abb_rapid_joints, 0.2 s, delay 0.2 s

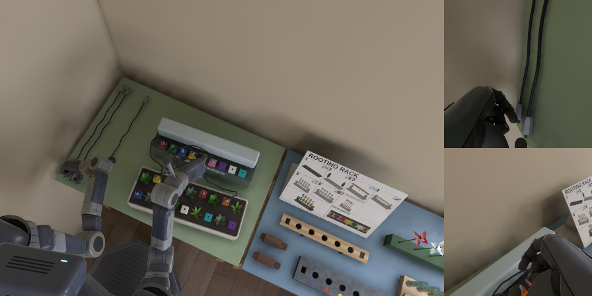R joints -27 32 6 109 -27 -87 75, 570 -87 310, 56 44 -70, 61 -79 0, 13, tips 17 27 106, 17 67 108, 7 43 74, -10 40 66, -21 39 59. L joints -47 23 71 77 -75 -87 37, 345 382 18, -62 24 -75, -36 -93 0, 13, tips 17 -27 107, 17 -66 108, 6 -44 75, -10 -40 66, -21 -39 60. Torso joints 627. Base. Camera 200 -272 1477, 36 7 -93, 40 -91 8
T_ROB_R: MoveAbsJ [-26.7,31.6,6.3,109.1,-26.6,-87.4,75.5], vmax, fine, tool0;
T_ROB_R: g_MoveTo 12.8;
T_ROB_R: Set_thumb [17.3,27.0,106.4];
T_ROB_R: Set_index [17.3,66.6,107.9];
T_ROB_R: Set_middle [6.7,43.0,73.7];
T_ROB_R: Set_ring [-9.6,40.3,65.6];
T_ROB_R: Set_little [-21.3,38.8,59.2];
T_ROB_L: MoveAbsJ [-46.8,23.1,71.2,77.4,-75.2,-86.8,37.2], vmax, fine, tool0;
T_ROB_L: g_MoveTo 12.6;
T_ROB_L: Set_thumb [17.2,-27.5,106.7];
T_ROB_L: Set_index [17.3,-66.1,107.9];
T_ROB_L: Set_middle [6.4,-44.0,74.5];
T_ROB_L: Set_ring [-9.9,-40.5,65.9];
T_ROB_L: Set_little [-21.5,-38.9,59.8];
Set_torso [626.6];
Set_base [0.0,0.0,0.0];

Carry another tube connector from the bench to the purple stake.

T_ROB_R: MoveAbsJ [-26.7,31.7,6.3,108.9,-26.6,-87.3,75.5], vmax, fine, tool0;
T_ROB_R: g_MoveTo 12.9;
T_ROB_R: Set_thumb [17.1,27.4,106.7];
T_ROB_R: Set_index [17.1,66.1,108.0];
T_ROB_R: Set_middle [6.7,43.0,73.8];
T_ROB_R: Set_ring [-9.7,40.3,65.8];
T_ROB_R: Set_little [-21.2,38.8,59.2];
T_ROB_L: MoveAbsJ [-47.6,22.7,71.0,74.7,-75.0,-86.8,40.3], vmax, fine, tool0;
T_ROB_L: g_MoveTo 12.9;
T_ROB_L: Set_thumb [17.6,-27.0,106.6];
T_ROB_L: Set_index [17.2,-65.9,107.9];
T_ROB_L: Set_middle [6.3,-44.0,74.5];
T_ROB_L: Set_ring [-9.9,-40.5,65.8];
T_ROB_L: Set_little [-21.3,-38.9,59.8];
